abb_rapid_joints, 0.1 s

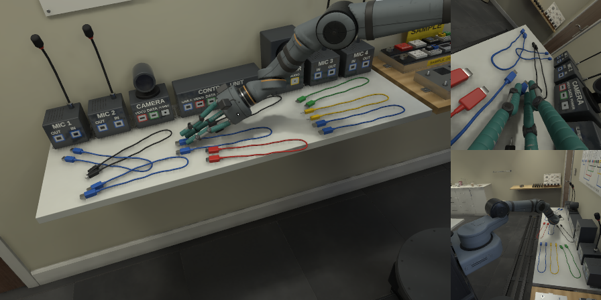R joints -15 18 94 49 -51 -45 138, 881 169 789, 73 51 -45, 36 27 89, 19. Torso joints 764. Base. Camera 378 846 1389, 38 -68 -63, -91 -41 -11
MoveAbsJ [-14.9,17.9,94.0,48.7,-50.9,-44.5,138.1], vmax, fine, tool0;
g_MoveTo 19.1;
Set_torso [763.5];
Set_base [0.0,0.0,0.0];

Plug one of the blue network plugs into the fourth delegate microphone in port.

MoveAbsJ [-23.3,29.0,84.5,64.7,-42.4,-48.3,130.1], vmax, fine, tool0;
g_MoveTo 8.6;
Set_base [0.2,0.2,0.0];
